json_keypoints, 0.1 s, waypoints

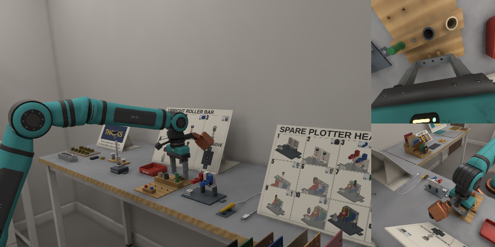R 857 72 34, 0 0 -100, -14 99 0, 77. Camera 286 -1141 491, 45 88 -18, 88 -46 -8
{"arm": {"points": [857.4, 72.3, 154.5, 863.9, 23.9, 34.7, 850.3, 119.8, 34.3]}}

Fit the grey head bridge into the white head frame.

{"arm": {"points": [857.3, 53.3, 240.2, 863.2, 10.2, 120.2, 850.9, 96.1, 120.1]}}
